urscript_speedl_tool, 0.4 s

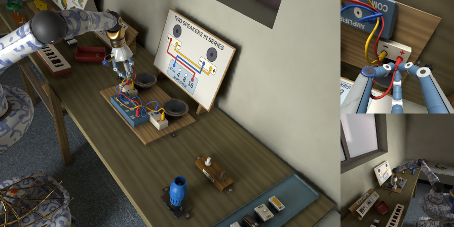R -126 763 1120, 23 97 -1, -40 10 91, 7, tips 0 -13 147, 10 6 146, -8 5 147. Base. Camera 850, 5 65 76, 100 -8 0

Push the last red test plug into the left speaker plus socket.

speedl(in_tool([0.006, 0.003, 0.021, 0.00, 0.00, 0.00]), a=5)
rq_move(255)
set_thumb([0.000, 0.036, -0.016])
set_index([-0.041, -0.023, -0.023])
set_middle([0.034, -0.019, -0.026])
set_base([0.000, 0.000, 0.000])
